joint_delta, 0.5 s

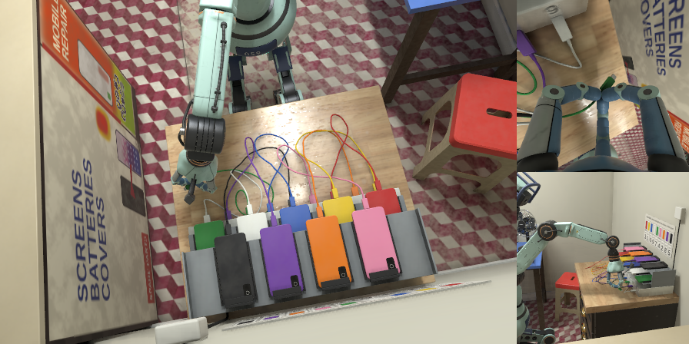R joints 17 21 71 -13 66 127, 562 -227 56, 7 -31 -95, -76 -63 15, 1, tips 0 -12 132, 7 3 131, -5 3 133. Torso joints 60. Base. Camera 867 -41 1054, -28 -2 -96, 17 98 -7

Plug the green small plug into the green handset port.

R488465532474446362499t500504498i495498497m507496495 B500500500
